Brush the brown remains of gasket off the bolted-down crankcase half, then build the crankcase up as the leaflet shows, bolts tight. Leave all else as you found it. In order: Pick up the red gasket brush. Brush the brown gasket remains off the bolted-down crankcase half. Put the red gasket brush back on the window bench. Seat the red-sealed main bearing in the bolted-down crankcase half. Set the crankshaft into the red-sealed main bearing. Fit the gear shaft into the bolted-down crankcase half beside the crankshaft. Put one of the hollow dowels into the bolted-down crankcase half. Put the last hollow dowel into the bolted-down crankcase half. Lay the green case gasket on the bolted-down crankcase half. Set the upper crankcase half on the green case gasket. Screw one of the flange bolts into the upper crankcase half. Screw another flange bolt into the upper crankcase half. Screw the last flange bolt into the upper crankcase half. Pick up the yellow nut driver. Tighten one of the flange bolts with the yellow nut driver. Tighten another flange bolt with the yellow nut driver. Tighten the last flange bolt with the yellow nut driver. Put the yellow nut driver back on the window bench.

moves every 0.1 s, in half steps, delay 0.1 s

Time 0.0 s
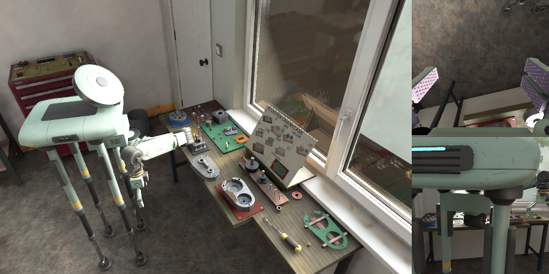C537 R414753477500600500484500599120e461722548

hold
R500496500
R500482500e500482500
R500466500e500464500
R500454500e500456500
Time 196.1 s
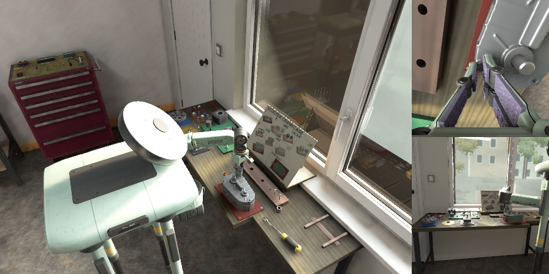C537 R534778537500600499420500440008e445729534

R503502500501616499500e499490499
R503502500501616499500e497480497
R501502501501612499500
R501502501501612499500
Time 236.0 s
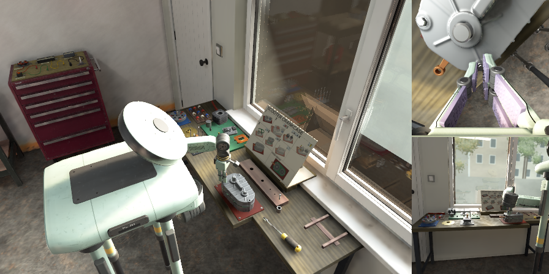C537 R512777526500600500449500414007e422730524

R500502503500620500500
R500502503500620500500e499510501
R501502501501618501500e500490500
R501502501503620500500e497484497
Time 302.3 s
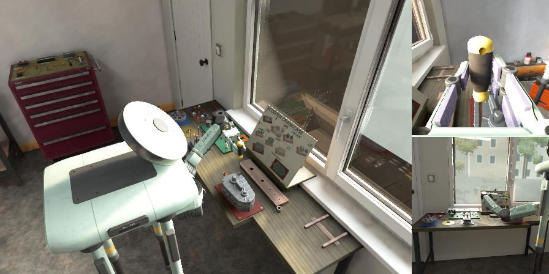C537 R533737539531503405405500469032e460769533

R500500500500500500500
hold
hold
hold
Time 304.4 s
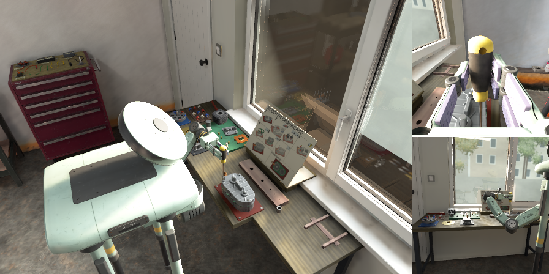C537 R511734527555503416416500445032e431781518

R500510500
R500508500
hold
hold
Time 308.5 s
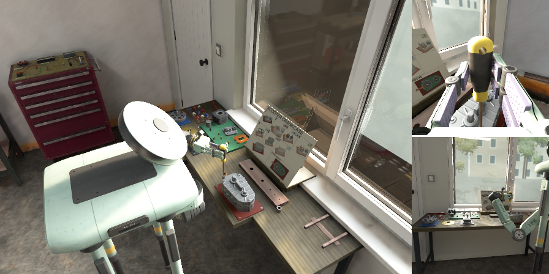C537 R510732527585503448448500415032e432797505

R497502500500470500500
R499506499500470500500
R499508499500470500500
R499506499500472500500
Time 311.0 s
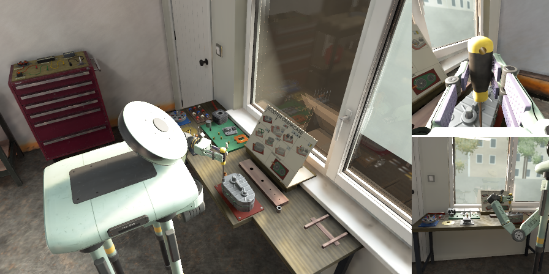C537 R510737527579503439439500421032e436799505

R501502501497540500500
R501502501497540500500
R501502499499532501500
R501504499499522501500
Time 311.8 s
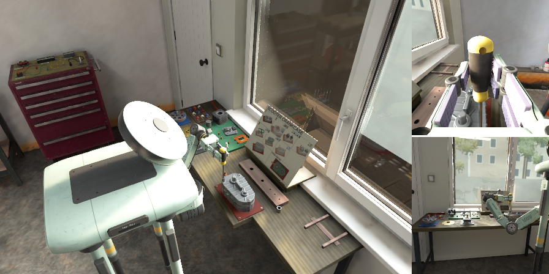C537 R511737527552503415415500448032e444791517

hold
hold
hold
R500494500500498500500
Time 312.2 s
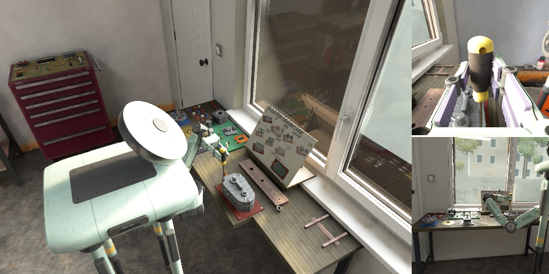C537 R511737527548503412412500452032e446790518

R500486497499492501500
R499476499499482501500
R503474500499468501500
R524484511500456500500
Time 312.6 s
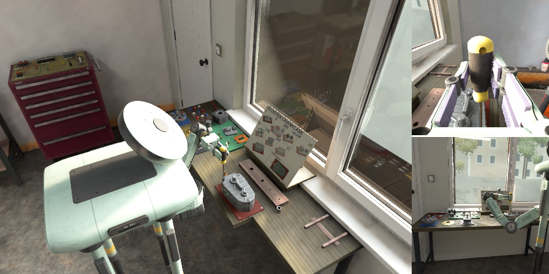C537 R511735527554503416416500446032e444790517

R544494522499448499500
R557498527499446499500
R564498531500442500500
R565500533500442500500
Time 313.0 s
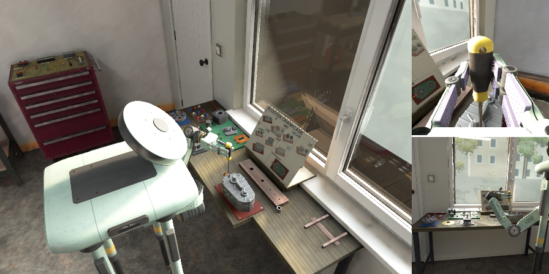C537 R519732531580503440440499420032e440795511

R560504530500446500500e492528467
R540510520500450500500
R519514509500462500500
R508510503500478500500
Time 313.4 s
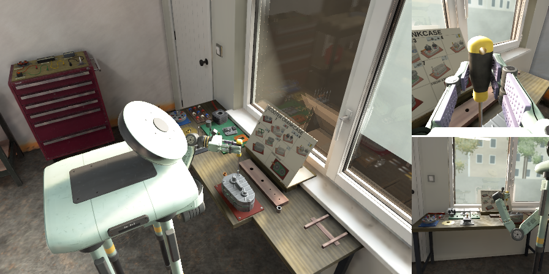C537 R531733537597503476476500403032e438801504

R501504501500492500500
hold
hold
R500504500
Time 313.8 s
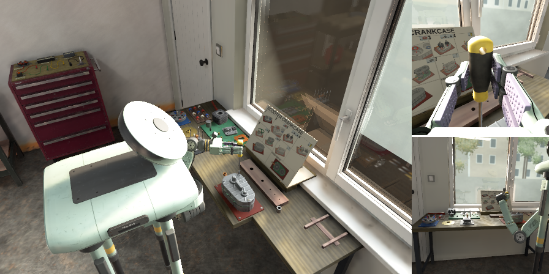C537 R532735537599503487487500401032e438804501

R500508500
R500510500
R500508500
R500506500
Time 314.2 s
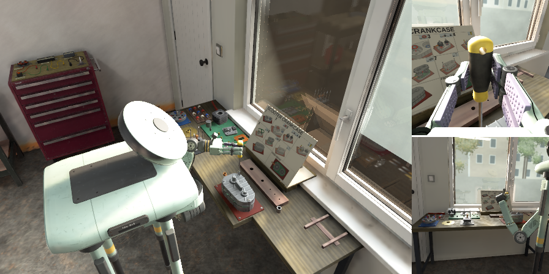C537 R532736537599503487487500401032e439805500

R500502500
hold
hold
R500500500500502500500
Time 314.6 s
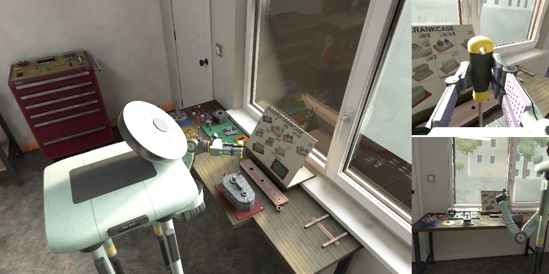C537 R532737537599503487487500401032e439805499

R500506500500510500500
R500510500500518500500
R501508501499526501500
R504508502499532501500
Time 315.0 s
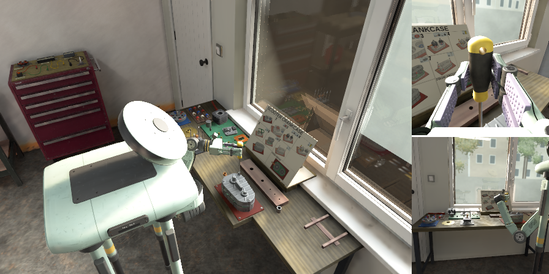C537 R532737538597502478478500403032e439804501

R503508500499536501500
R501506501499540501500
R501504501499534501500
R503504500499526501500
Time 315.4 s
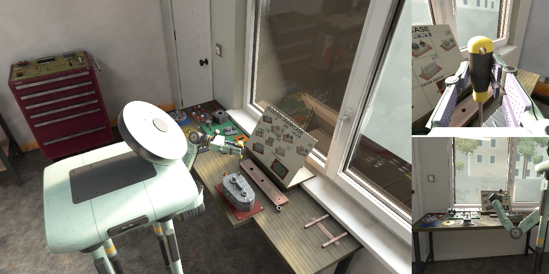C537 R532737538590503457457500410032e441799508

R501504499500522500500
R501504499500520500500
R501504501499520501500
R500504500499520501500
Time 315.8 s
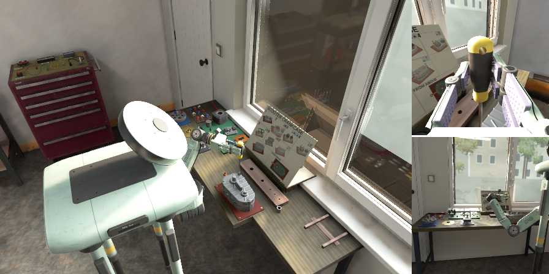C537 R533737538585503448448500415032e443796512

R500500500500500500500
hold
hold
hold
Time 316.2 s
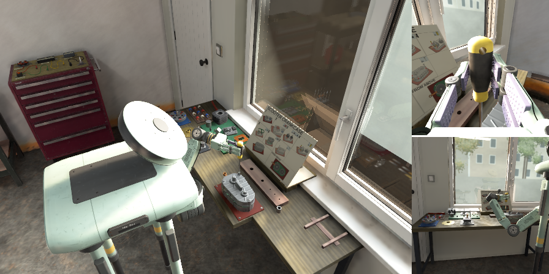C537 R533737538585503447447500415032e444795513

hold
R500492500500492500500
R499480499500488500500
R499470499501490499500
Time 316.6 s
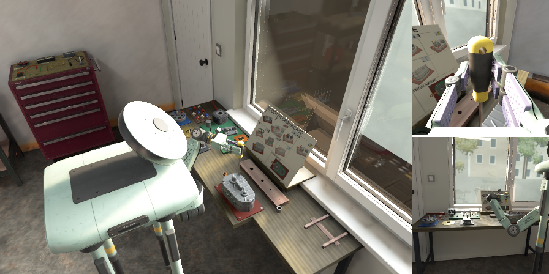C537 R533736538586503450450500413032e444795513

R500462500501494499500
R502454496
R502450487
R507464461499502499500
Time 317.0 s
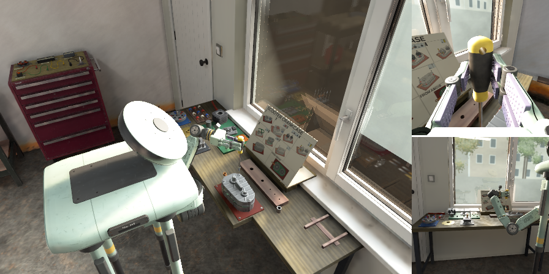C537 R533727537588503453453500412032e442792515

R511484433499504499500
R517496414500506500500
R519498402500506500500
R520500398500506500500e501522480
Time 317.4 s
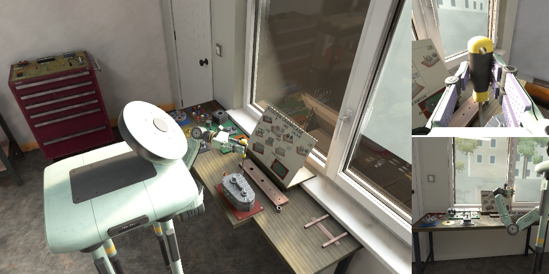C537 R536724522587503450450500413032e442793515

R520502400500506500500e502518485
R517502403500508500500e506516489
R515502413
R511510435500504500500
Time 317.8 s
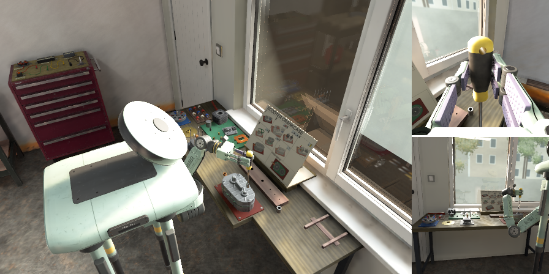C537 R540724500585503447447500415032e443797511

R507522461
R504534483
R502538496500502500500
R500536500
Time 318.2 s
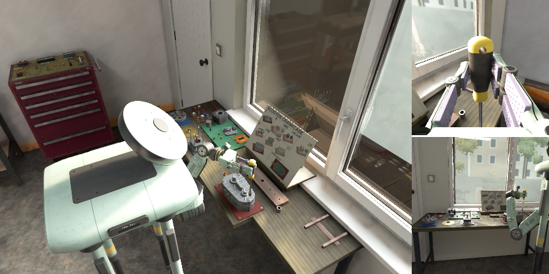C537 R541729492584503446446500416032e445802506

R500530500
R500516500
hold
hold
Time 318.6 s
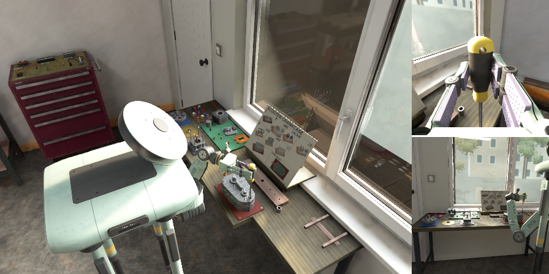C537 R542734492584503445445500416032e446808501

hold
Re481490503
Re451474509
Re433458513
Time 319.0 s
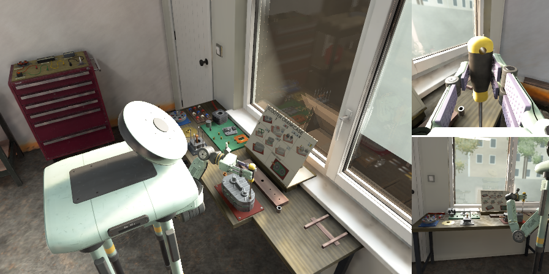C537 R542734492584503445445500416032e445807501

Re427450515
Re426442514
Re429436514
Re432432511
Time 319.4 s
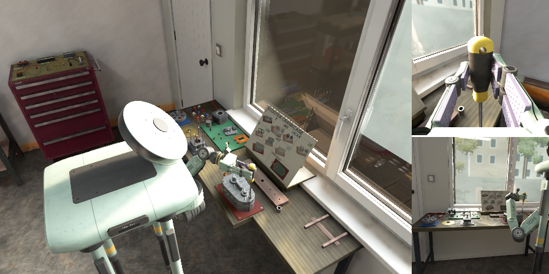C537 R542734492584503445445500416032e430796504

Re440432509
Re446426509
Re450426508
Re457424507
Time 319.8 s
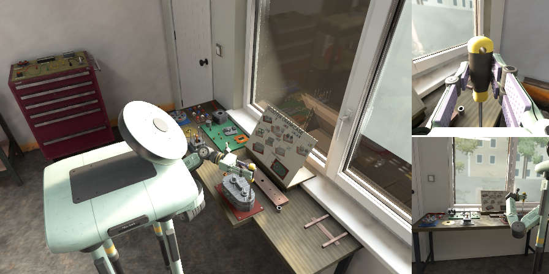C537 R542734492584503445445500416032e416781506

Re460424504
Re469434501
hold
hold
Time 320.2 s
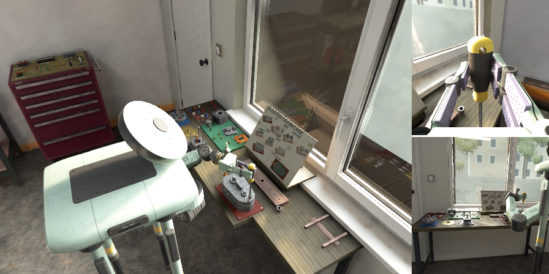C537 R541734493584503445445500416032e408764507

hold
R500504500
R500508500
R500510500
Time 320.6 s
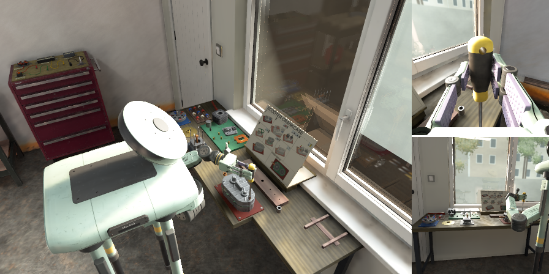C537 R541735492584503445445500416032e407764507

R500508500
hold
R501506499
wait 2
R501502499
R501500499
